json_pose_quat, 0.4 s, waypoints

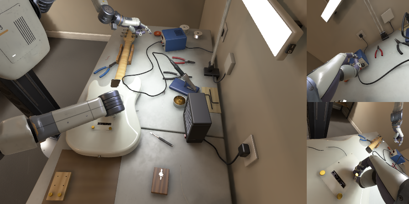R 491 -51 80, 0 -1 -100, -55 83 -1, 3, tips 16 38 124, 24 54 125, 6 56 125, -10 40 58, -21 41 52. L 429 464 139, 32 20 -93, -79 -48 -37, 0, tips 33 -78 94, 29 -110 121, 5 -40 64, -10 -37 59, -22 -37 54. Base. Camera 791 -405 716, -19 58 -79, 95 31 0
{"right": {"position": [0.491, -0.051, 0.080], "rotation": [0.001, 0.289, -0.957, 0.003], "gripper": 0.003, "thumb": [0.016, 0.038, 0.124], "index": [0.024, 0.054, 0.125], "middle": [0.006, 0.056, 0.125], "ring": [-0.010, 0.040, 0.058], "little": [-0.021, 0.041, 0.052]}, "left": {"position": [0.429, 0.464, 0.139], "rotation": [0.166, -0.856, 0.480, -0.093], "gripper": 0.000, "thumb": [0.033, -0.078, 0.094], "index": [0.029, -0.110, 0.121], "middle": [0.005, -0.040, 0.064], "ring": [-0.010, -0.037, 0.059], "little": [-0.022, -0.037, 0.054]}, "base": [0.000, 0.000, 0.000]}

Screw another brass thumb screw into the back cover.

{"right": {"position": [0.491, -0.050, 0.082], "rotation": [0.000, -0.061, -0.998, -0.001], "gripper": 0.000, "thumb": [0.016, 0.048, 0.121], "index": [0.023, 0.048, 0.123], "middle": [0.005, 0.049, 0.122], "ring": [-0.011, 0.042, 0.056], "little": [-0.022, 0.042, 0.051]}, "left": {"position": [0.430, 0.464, 0.138], "rotation": [0.166, -0.854, 0.484, -0.097], "thumb": [0.033, -0.078, 0.095], "index": [0.029, -0.111, 0.121]}}
